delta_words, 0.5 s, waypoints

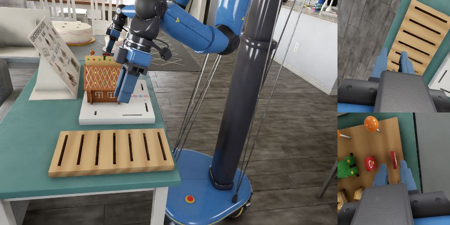R -303 453 1449, -34 94 -6, -19 0 98, 26. L -91 297 579, -26 94 -22, -40 10 91, 26. Base. Camera 549, 5 50 86, 100 -9 0

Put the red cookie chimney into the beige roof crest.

R left 12 down 32 near 2 L right 0 B500500500
